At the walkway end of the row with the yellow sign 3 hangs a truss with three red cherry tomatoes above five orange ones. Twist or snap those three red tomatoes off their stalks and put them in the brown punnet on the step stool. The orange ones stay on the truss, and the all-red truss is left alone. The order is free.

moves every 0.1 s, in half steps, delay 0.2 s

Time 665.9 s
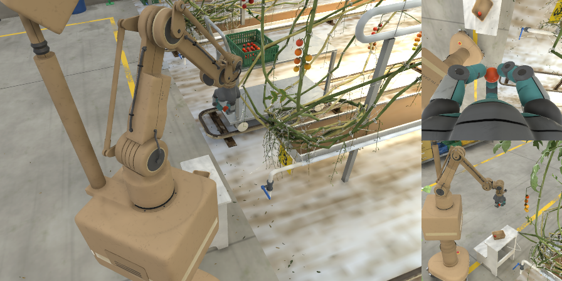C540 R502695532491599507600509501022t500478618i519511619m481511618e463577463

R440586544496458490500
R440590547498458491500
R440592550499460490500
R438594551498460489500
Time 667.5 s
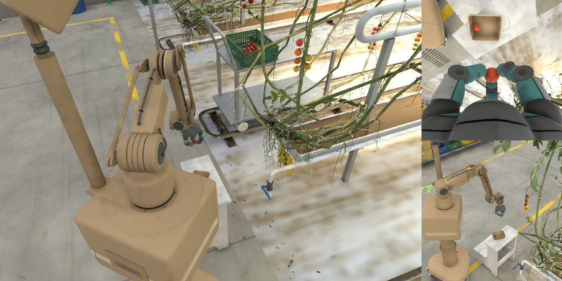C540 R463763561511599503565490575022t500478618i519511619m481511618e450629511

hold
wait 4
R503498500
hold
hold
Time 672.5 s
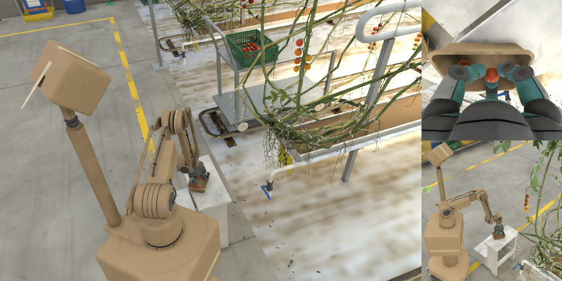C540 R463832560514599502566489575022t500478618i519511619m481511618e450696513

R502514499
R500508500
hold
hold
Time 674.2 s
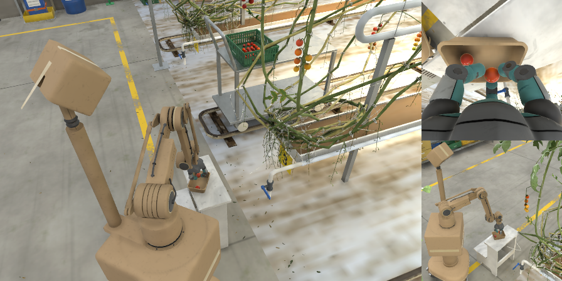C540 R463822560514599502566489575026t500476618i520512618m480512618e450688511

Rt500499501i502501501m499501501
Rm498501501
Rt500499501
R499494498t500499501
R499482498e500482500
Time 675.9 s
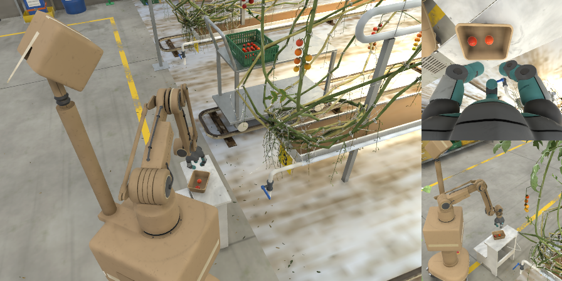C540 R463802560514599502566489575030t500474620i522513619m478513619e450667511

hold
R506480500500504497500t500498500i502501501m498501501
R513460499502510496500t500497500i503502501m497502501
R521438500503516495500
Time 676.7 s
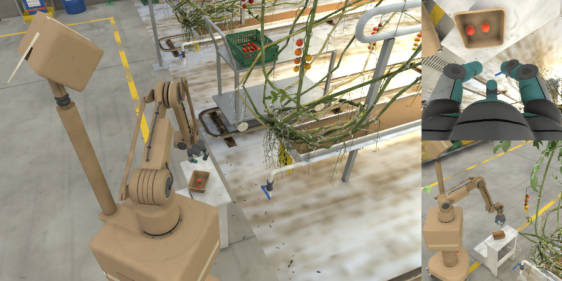C540 R469786560520598502576484563036t500471620i525514620m475514620e451654505

R549394502507534486500
R549394502508534488500
R550394499509534486500
R551394498511534485500
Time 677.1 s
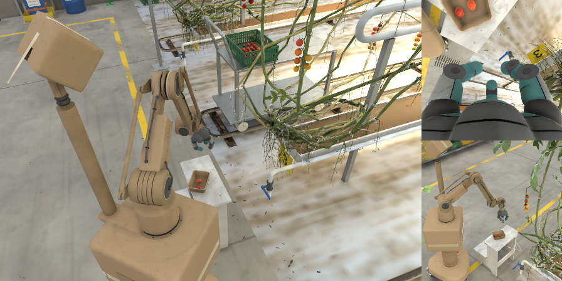C540 R479764561528596501587475542036t500471620i525514620m475514620e452639496

R550396499511534485500
R550396499509534486500
R551396498511534488500
R553396496512534487500
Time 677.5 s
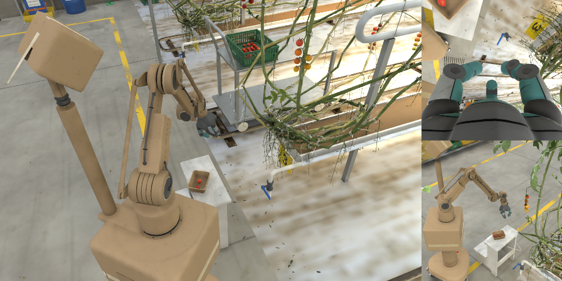C540 R490743561536593499592464518036t500471620i525514620m475514620e453627485

R553396496514532485500
R551394498512532484500
R553394496512532484500
R551396495514532485500
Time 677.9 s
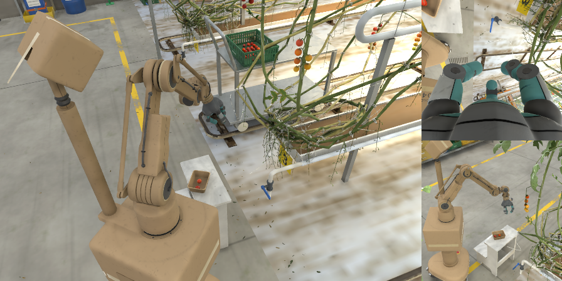C540 R500722560544590498589456493036t500471620i525514620m475514620e453619475

R553396494514530485500
R553396494514530485500
R553396494514530485500
R553396494514530485500
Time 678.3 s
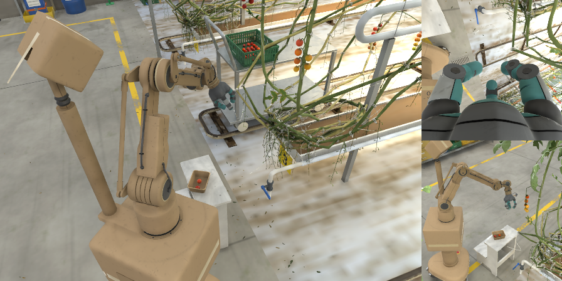C540 R511700559552586495581450470036t500471620i525514620m475514620e453614467

R554396492515528484500
R554398492515528484500
R555398489515528484500
R557398490515526484500
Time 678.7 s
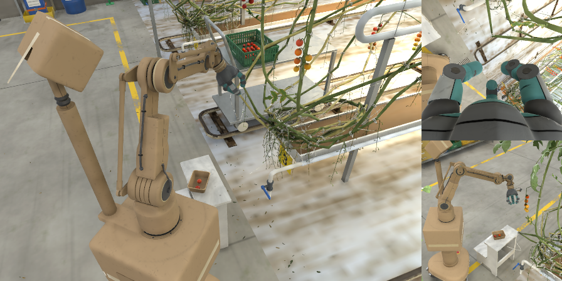C540 R522679557558581493567447449036t500471620i525514620m475514620e453612462

R557398490515526484500
R556398488515526484500
R556400488515526484500
R560400487515524484500
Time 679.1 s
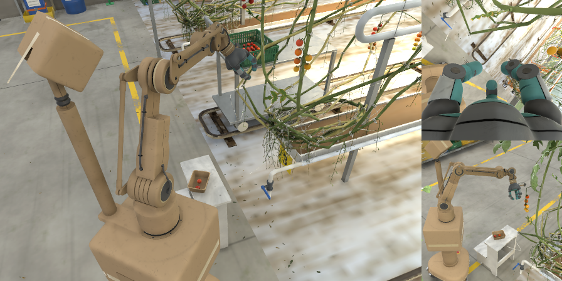C540 R533658555564576489551447432036t500471620i525514620m475514620e455612461

R562400486515524484500
R563404484515522484500
R565406483515522484500
R568414483515520484500
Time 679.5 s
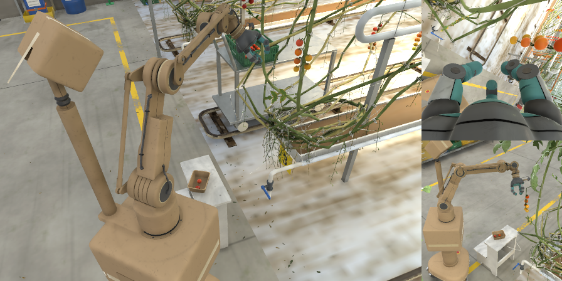C540 R544641552569571486535451420036t500471620i525514620m475514620e458613462

R568426483512516487500
R561444484509512489500
R552460486506508492500
R540476491503506495500
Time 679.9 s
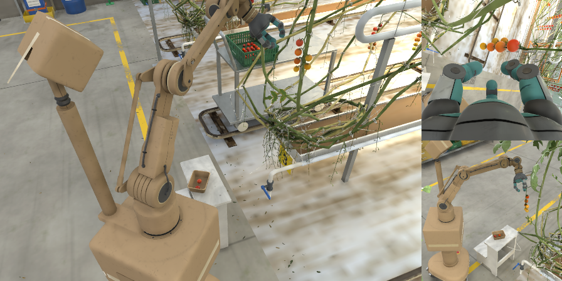C540 R558623548573566483519457412036t500471620i525514620m475514620e466619469

R529486493502502496500
R517494495
R510498496
hold
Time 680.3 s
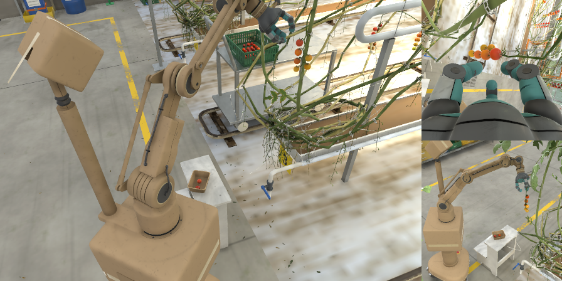C540 R565620547574565483516458411036t500471620i525514620m475514620e470623472

R503500500
hold
hold
hold
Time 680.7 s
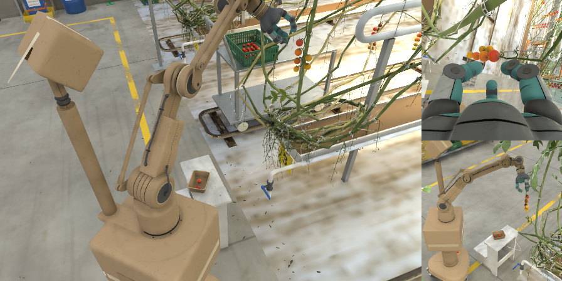C540 R566620547575564483516458411036t500471620i525514620m475514620e471623472

R516506500
R531514496
R541522496
R539522493
R530520492
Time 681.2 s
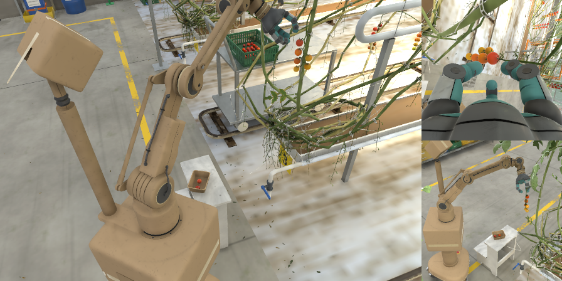C540 R570622546574564483516458411036t500471620i525514620m475514620e473625473

R522516494
R514512495
R510508496
R506504498
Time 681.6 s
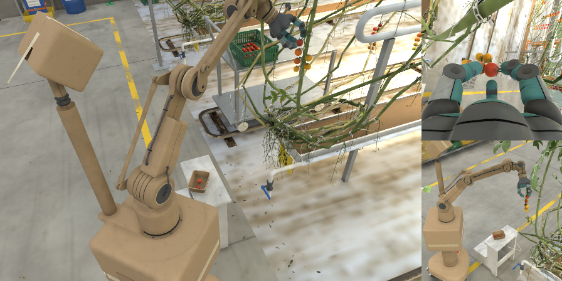C540 R576626545575564483516458411036t500471620i525514620m475514620e475625473

R502502499
R500502500
hold
hold
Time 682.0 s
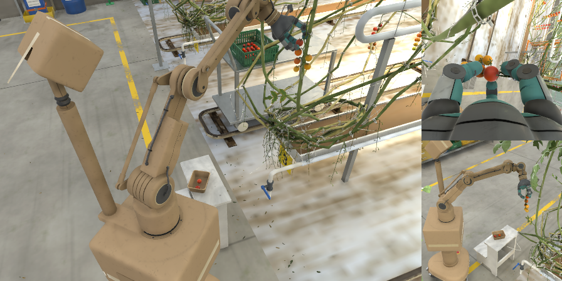C540 R577627545575564483516458411036t500471620i525514620m475514620e475625472

hold
R502500499t500502500i498499500m502499500
Rt500505500i496497500m504497500
Rt500505500
Rt500505500i495497500m505497500
Rt500503498i496498498m504498498
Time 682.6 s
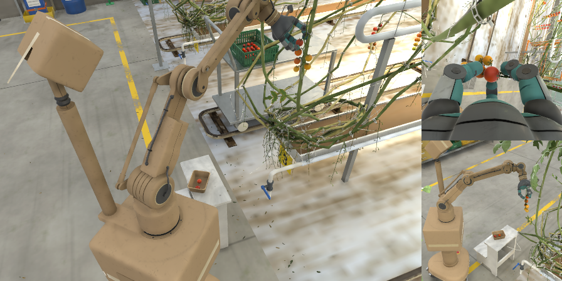C540 R577627545575564483516458411032t500474620i523513620m477513620e475625473

Rt500505497i494496496m507496496
Rt500506496i492495494m508495494
Ri493496495
hold
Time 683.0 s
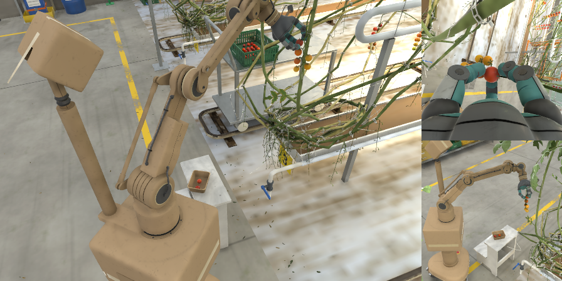C540 R577627545574564483516458411025t500477619i520511619m480512619e475625472

hold
Rm507496496
hold
R494496500
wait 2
R494500500
R494502500500498503500
R494502500500492506500
R497502500499486508500
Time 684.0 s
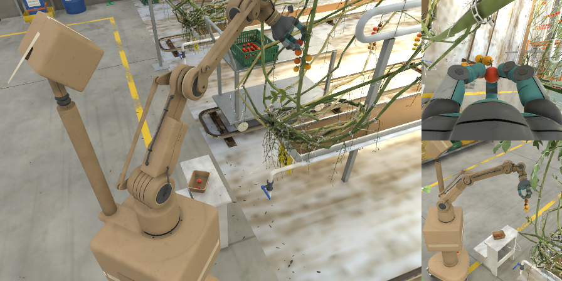C540 R577628545574565483516458411024t500478619i520511619m481511619e475625472

R499500498499478511500
R499500498500472516500
R499500496500468518500
R502500496499470517500
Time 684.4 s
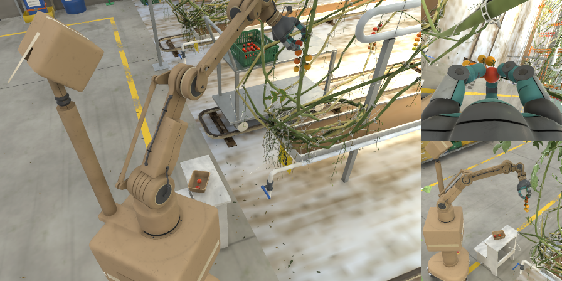C540 R577628545571570493532459414024t500478618i519511618m481511619e475622469

R503500497499474514500
R502498499499482511500
R500498500501490507500
hold
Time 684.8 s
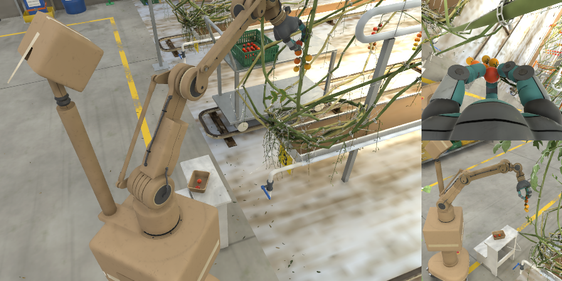C540 R577628545563577504551463422024t500478618i519511618m481511619e476621466

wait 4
R502502499
hold
hold
hold
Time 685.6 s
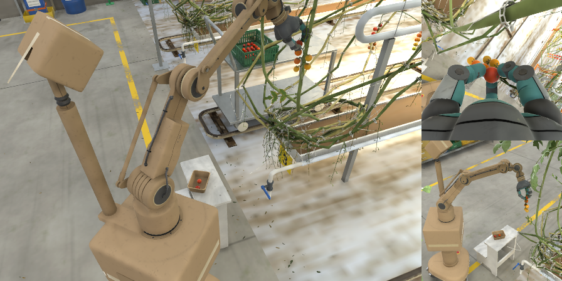C540 R577629545562578506552464423024t500478618i519511618m481511619e476622466

R497500500
R493500501t500505498m507495495
R487498506
R479496510
R474496512
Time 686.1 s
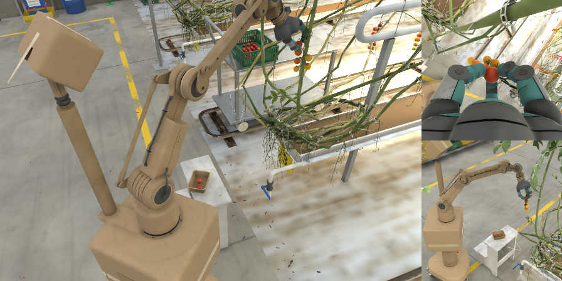C540 R577629545562578506552464423024t500478619i519511618m481511619e476621466

R468496515
R462496520
R456498523
R448512522498498501500
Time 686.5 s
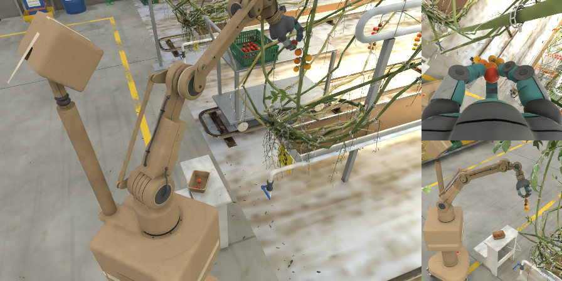C540 R571628548562578506552464423024t500478619i519511618m481511619e472620466

R442528519498498504500
R434554518495496507500i494496497m507495495
R429574519494494511500
R428588518493492514500
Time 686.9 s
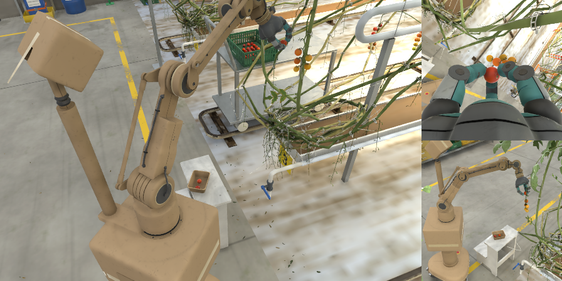C540 R560632552561579505553464424024t500478619i519511618m481511619e466616463

R431590515493492514500
R434592513493492514500
R434594513493492514500
R437596510491492514500
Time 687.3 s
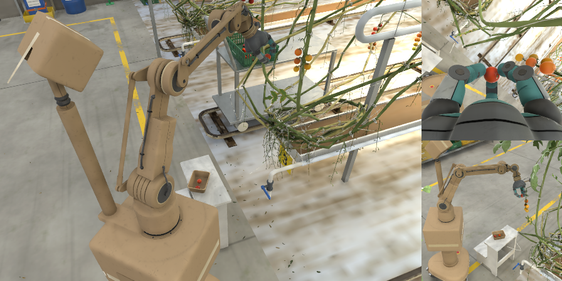C540 R546650556555584505560465429024t500478619i519511619m481511619e460612460

R437596510491492514500
R438596509492492515500i494495496m507495495
R437596507493490514500
R439596503493490514500
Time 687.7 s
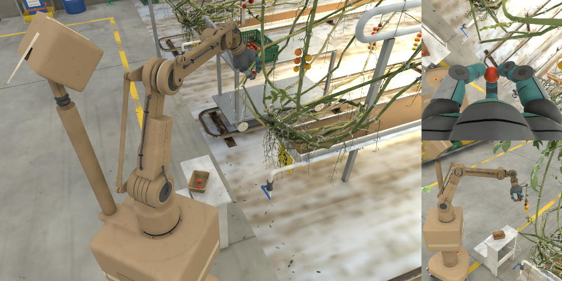C540 R532670558547588502567466434024t500478619i519511619m481511619e457612460

R439596503492490515500
R442596503491490514500i494495496m507495495
R440598505491490514500i494495496m507495495
R440598502492490515500i494495496m507495495
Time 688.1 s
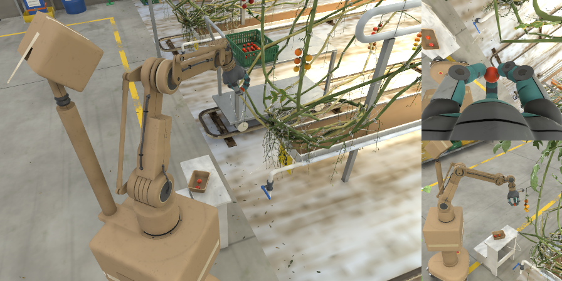C540 R520690559538592501575469441024t500478619i519511619m481511619e456613463

R439598500492490515500i494495496m507495495
R441598499492490515500i494495496m507495495
R442598498491490514500i494495496m507495495
R442600498491488514500i494495496m507495495
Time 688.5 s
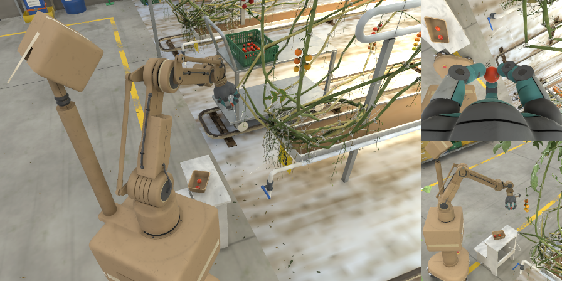C540 R507711559530595498582473449024t500478619i519511619m481511619e456617470

R444600496491488514500i494495496m507495495
R444600496492488515500i494495496m507495495
R445598495492488515500i494495496m507495495
R444600493492488515500i494495496m507495495
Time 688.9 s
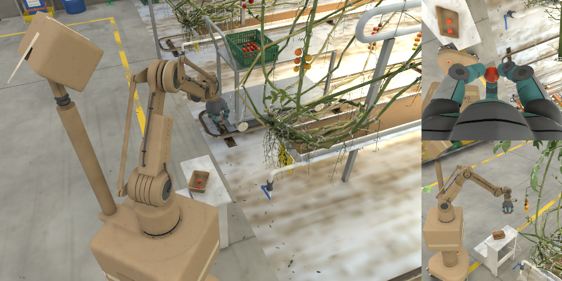C540 R496732558522597493588477457024t500478619i519511619m481511619e457624480

R445600492492488512500i494495496m507495495
R448602492492488512500i494495496m507495495
R450602491492490512500i494495496m507495495
R450602491491490514500i494495496m507495495
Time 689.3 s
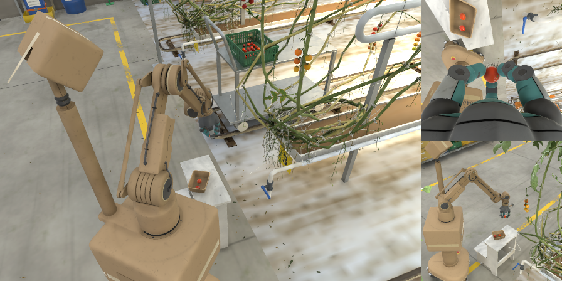C540 R484753557514598490593483467024t500478619i519511619m481511619e457634491

R452602491492488512500i494495496m507495495
R455604491492488512500i494495496m507495495
R458604492494490511500i494495496m507495495
R464598492495492510500i494495496m507495495
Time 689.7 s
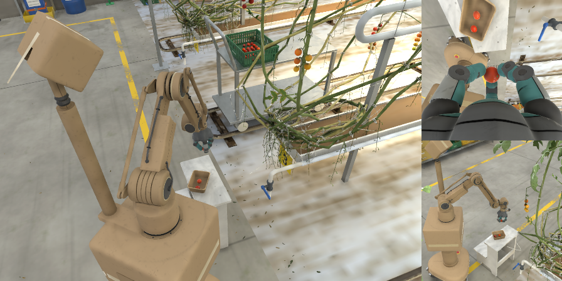C540 R474775555507599485596490475024t500478619i519511619m481511619e456649502

R472586492497492508500i494495496m507495495
R482570495497494505500i494495496m507495495
R489556496498498504500i494495496m507495495
R494538500i494495496m507495495
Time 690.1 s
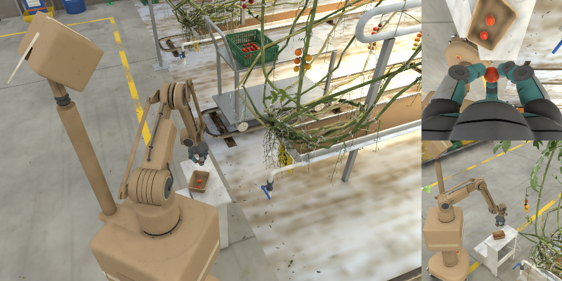C540 R467794553502598482598495482024t500478619i519511619m481511619e456664509

R497522500498500501500i494494496m507495495
R500510500i494494496m507495495
Ri495494496m507495495
Ri495494496m507495495
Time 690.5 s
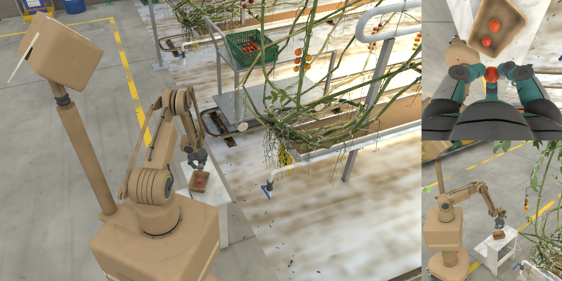C540 R466802553501598480598496482024t500478619i519511619m481511619e456670511

Ri495494495m507495495
Ri495494496m506495495
Ri495494496m506495495
Ri495494496m506495495
